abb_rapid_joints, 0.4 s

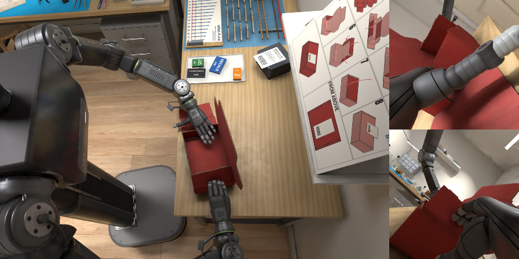R joints 18 39 -42 71 -45 69 68, 414 -137 876, 2 70 -71, 2 71 70, 61, tips 12 2 105, 17 75 105, 3 76 105, -10 77 103, -23 78 91. L joints 11 40 -45 82 116 -35 -107, 421 130 796, 28 -35 -89, -17 90 -41, 81, tips 102 -1 26, 19 -122 80, 4 -126 89, -14 -122 81, -34 -105 69. Torso joints 840. Base. Camera 409 -300 1723, -2 44 -90, 98 -16 -10
T_ROB_R: MoveAbsJ [18.3,39.1,-41.9,70.9,-44.6,69.0,68.0], vmax, fine, tool0;
T_ROB_R: g_MoveTo 61.0;
T_ROB_R: Set_thumb [12.3,2.1,104.6];
T_ROB_R: Set_index [17.4,75.1,105.5];
T_ROB_R: Set_middle [3.2,76.3,105.5];
T_ROB_R: Set_ring [-10.5,77.4,102.6];
T_ROB_R: Set_little [-23.3,78.2,90.5];
T_ROB_L: MoveAbsJ [10.7,40.1,-45.3,81.8,116.2,-34.7,-107.1], vmax, fine, tool0;
T_ROB_L: g_MoveTo 80.6;
T_ROB_L: Set_thumb [102.2,-0.7,26.4];
T_ROB_L: Set_index [18.5,-121.7,80.1];
T_ROB_L: Set_middle [3.6,-126.1,89.3];
T_ROB_L: Set_ring [-14.3,-122.1,81.4];
T_ROB_L: Set_little [-33.8,-104.5,69.0];
Set_torso [840.0];
Set_base [0.0,0.0,0.0];

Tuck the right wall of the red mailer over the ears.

T_ROB_R: MoveAbsJ [21.5,39.7,-49.6,81.1,-55.9,54.7,79.9], vmax, fine, tool0;
T_ROB_R: g_MoveTo 61.8;
T_ROB_R: Set_thumb [12.3,1.9,104.6];
T_ROB_R: Set_index [17.4,77.2,105.4];
T_ROB_R: Set_middle [3.3,75.8,105.4];
T_ROB_R: Set_ring [-10.5,77.3,102.6];
T_ROB_R: Set_little [-23.2,78.4,91.1];
T_ROB_L: MoveAbsJ [10.7,39.4,-45.6,80.5,115.9,-34.9,-107.9], vmax, fine, tool0;
T_ROB_L: Set_thumb [102.2,-0.5,26.3];
T_ROB_L: Set_index [19.5,-122.6,79.2];
T_ROB_L: Set_middle [3.6,-125.9,88.4];
T_ROB_L: Set_ring [-14.6,-121.6,81.9];
T_ROB_L: Set_little [-33.7,-101.9,72.3];
